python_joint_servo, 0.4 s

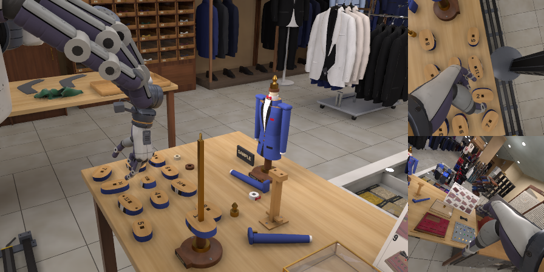R joints 112 99 -79 114 103 -65 -2, 449 -431 1367, 32 11 -94, 89 32 34, 96, tips 15 -12 123, 21 106 124, 4 106 125, -13 107 122, -28 104 102. L joints 81 63 -116 114 89 -60 13, 319 264 954, -66 20 -72, -52 57 63, 42, tips 15 -8 124, 15 -86 126, 7 -44 74, -10 -40 66, -21 -39 59. Torso joints 856. Camera 551 -670 1458, 1 92 -40, 100 -1 0
right.servo_j([1.951, 1.736, -1.373, 1.993, 1.802, -1.127, -0.037])
right.gripper.move(0.096)
right.move_thumb(0.015, -0.012, 0.123)
right.move_index(0.021, 0.106, 0.124)
right.move_middle(0.004, 0.106, 0.125)
right.move_ring(-0.013, 0.107, 0.122)
right.move_little(-0.028, 0.104, 0.102)
left.servo_j([1.408, 1.100, -2.033, 1.992, 1.549, -1.039, 0.234])
left.gripper.move(0.042)
left.move_thumb(0.015, -0.008, 0.124)
left.move_index(0.015, -0.086, 0.126)
left.move_middle(0.007, -0.044, 0.074)
left.move_ring(-0.010, -0.040, 0.066)
left.move_little(-0.021, -0.039, 0.059)
torso.move(0.856)

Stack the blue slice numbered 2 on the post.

right.servo_j([1.951, 1.736, -1.373, 1.993, 1.802, -1.129, -0.036])
left.servo_j([1.416, 1.240, -2.092, 1.968, 1.844, -0.942, -0.347])
left.gripper.move(0.043)
left.move_thumb(0.015, -0.007, 0.124)
